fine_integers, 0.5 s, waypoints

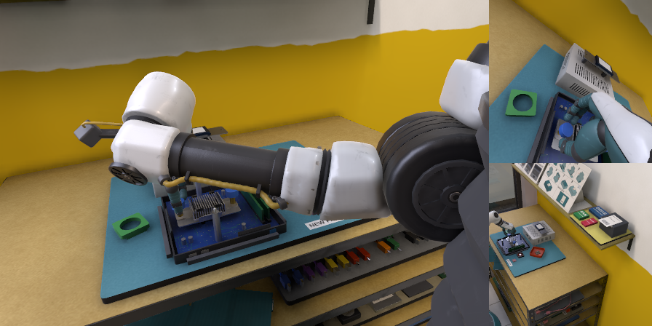R 499 -297 70, 0 0 -100, 42 -91 0, 30, tips 15 24 125, 23 69 125, 7 70 126, -10 40 65, -22 39 59. Base. Camera 233 118 356, 28 -86 -42, -96 -27 -7
49889,-29695,6965,-30640,-6811,59,3021,1456,2434,12466,2344,6892,12542,684,7017,12559,-1000,4016,6535,-2172,3923,5889,0,0,0

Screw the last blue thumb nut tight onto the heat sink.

49914,-29633,6887,-22971,-21469,23,3011,1474,2444,12468,2341,6893,12540,667,6885,12555,-1001,4047,6632,-2151,3956,5904,-9,3,1
